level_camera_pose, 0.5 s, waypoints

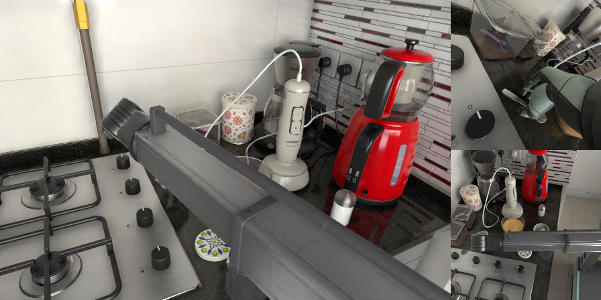R -118 473 650, 8 100 -5, 56 0 83, 25, tips 15 27 124, 24 67 126, 6 67 125, -10 40 66. Camera 493, 2 50 86, 100 -4 0
R471618413508600495556500583025t500500500i500500500m500500500r500500500

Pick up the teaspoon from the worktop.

R471619413508600495556500583025i500501500m500500501
